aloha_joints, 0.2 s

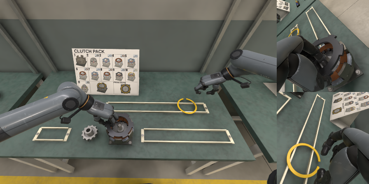R joints 55 85 -67 84 133 -62 -76, 547 -399 133, -1 1 -100, 30 95 0, 15, tips 17 24 108, 26 69 109, 6 44 75, -13 40 67. L joints 30 71 -43 132 91 -60 -39, 410 120 120, 1 1 -100, 7 100 1, 18, tips 17 -31 123, 25 -65 125, 6 -67 125, -14 -43 56. Torso joints 742. Base. Camera 129 -6 636, 67 -5 -74, -7 -100 0
[0.517, 1.231, -0.743, 2.299, 1.593, -1.052, -0.678, 0.19, 0.017, -0.031, 0.123, 0.025, -0.065, 0.125, 0.006, -0.067, 0.125, -0.014, -0.043, 0.056, 0.967, 1.489, -1.177, 1.467, 2.328, -1.075, -1.324, 0.16, 0.017, 0.024, 0.108, 0.026, 0.069, 0.109, 0.006, 0.044, 0.075, -0.013, 0.040, 0.067, 0.742, 0.000, 0.000, 0.000]

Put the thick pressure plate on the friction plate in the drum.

[0.520, 1.219, -0.750, 2.281, 1.598, -1.060, -0.706, 0.04, 0.021, -0.059, 0.112, 0.024, -0.049, 0.119, 0.006, -0.052, 0.118, -0.013, -0.042, 0.057, 0.967, 1.490, -1.178, 1.468, 2.328, -1.075, -1.324, 0.16, 0.017, 0.025, 0.108, 0.026, 0.069, 0.109, 0.006, 0.044, 0.075, -0.013, 0.040, 0.066, 0.742, 0.000, 0.000, 0.000]
